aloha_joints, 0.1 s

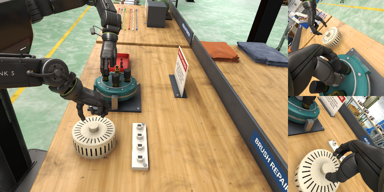R joints 116 56 -124 117 79 -39 31, 506 -172 999, 0 0 -100, 82 58 0, 46, tips 12 10 104, 20 68 105, 6 69 105, -9 33 56, -18 32 50. L joints 109 51 -112 114 113 -46 -27, 453 105 1014, 0 2 -100, -19 98 2, 36, tips 12 -15 104, 20 -65 105, 5 -64 105, -8 -34 49, -18 -34 44. Torso joints 727. Base. Camera 731 -655 1435, -12 82 -56, 98 19 7
[1.904, 0.890, -1.959, 1.990, 1.980, -0.794, -0.467, 0.45, 0.012, -0.015, 0.104, 0.020, -0.065, 0.105, 0.005, -0.064, 0.105, -0.008, -0.034, 0.049, -0.018, -0.034, 0.044, 2.029, 0.983, -2.165, 2.040, 1.383, -0.689, 0.534, 0.56, 0.012, 0.010, 0.104, 0.020, 0.068, 0.105, 0.006, 0.069, 0.105, -0.009, 0.033, 0.056, -0.018, 0.032, 0.050, 0.727, 0.000, 0.000, 0.000]

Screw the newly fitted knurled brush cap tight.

[2.043, 0.890, -2.097, 2.195, 1.378, -0.720, 0.585, 0.44, 0.012, -0.015, 0.104, 0.020, -0.063, 0.105, 0.005, -0.064, 0.105, -0.008, -0.034, 0.051, -0.018, -0.033, 0.047, 2.027, 0.982, -2.165, 2.037, 1.383, -0.688, 0.534, 0.56, 0.012, 0.010, 0.104, 0.020, 0.068, 0.105, 0.006, 0.069, 0.105, -0.009, 0.033, 0.056, -0.018, 0.032, 0.049, 0.728, 0.000, 0.000, 0.000]
